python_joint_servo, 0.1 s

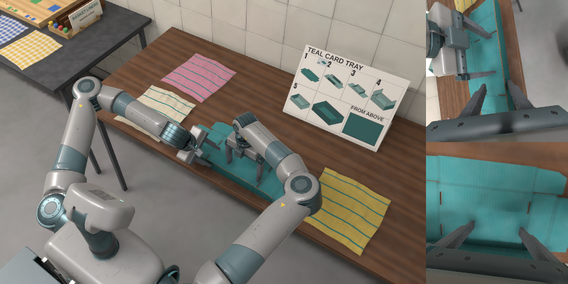R joints 100 16 -102 84 -79 82 -111, 654 -38 15, 0 0 -100, -5 -100 0, 127. L joints 105 35 -100 125 67 -71 2, 604 76 72, 50 -20 -84, -86 1 -52, 61. Torso joints 508. Base. Camera -120 -497 1257, 51 39 -77, 58 -81 -4
right.servo_j([1.754, 0.288, -1.775, 1.469, -1.385, 1.438, -1.938])
right.gripper.move(0.127)
left.servo_j([1.828, 0.616, -1.743, 2.185, 1.172, -1.234, 0.041])
left.gripper.move(0.061)
torso.move(0.508)
base.move(0.000, 0.000, 0.000)

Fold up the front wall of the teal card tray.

right.servo_j([1.749, 0.278, -1.782, 1.464, -1.386, 1.445, -1.944])
right.gripper.move(0.128)
left.servo_j([1.817, 0.608, -1.741, 2.141, 1.163, -1.214, 0.013])
left.gripper.move(0.060)
